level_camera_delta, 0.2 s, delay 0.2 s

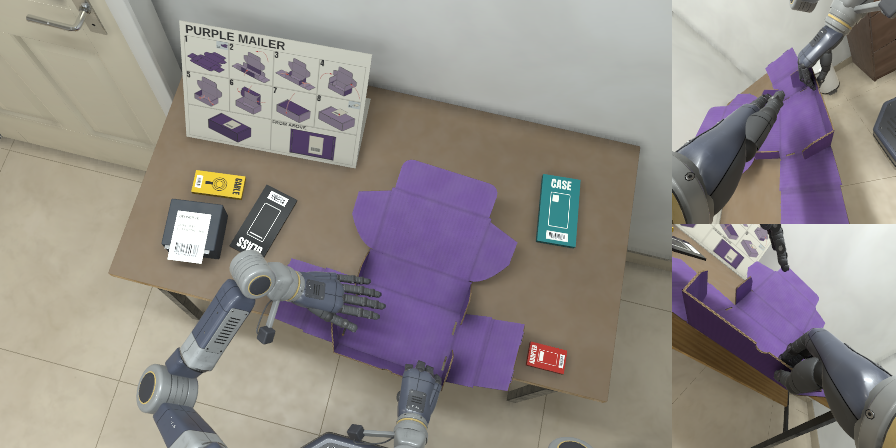R 145 1444 147, 9 93 37, 23 -38 90, 0, tips 16 39 124, 22 51 124, 4 50 125, -12 50 120, -27 51 108. L -24 1359 269, 11 99 -1, -99 11 8, 30, tips 56 -104 74, 27 -144 97, 4 -153 102, -18 -145 98, -40 -124 85. Base. Camera 2279, -1 95 32, 100 1 0

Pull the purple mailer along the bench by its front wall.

R498501502500500500501t503535481i498483491m501490494r500499499l500500500 L499501501500500500501t500500500i500500500m500500500r500501500l500500500 B500500500
